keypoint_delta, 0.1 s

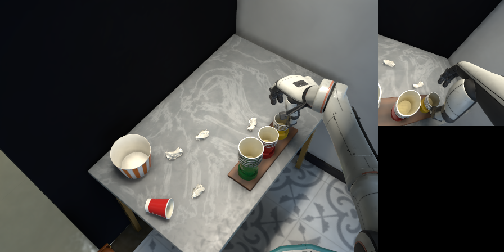R 248 988 726, -2 100 9, -27 -9 96, 75, tips 21 18 177, 34 115 178, 9 115 178, -14 57 94, -30 56 84. Base. Camera 1152, -6 82 57, 100 7 0

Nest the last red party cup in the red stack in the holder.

R490446493504501487497500511t500494500i500506500m500506500r500500500l500500500 B500500500
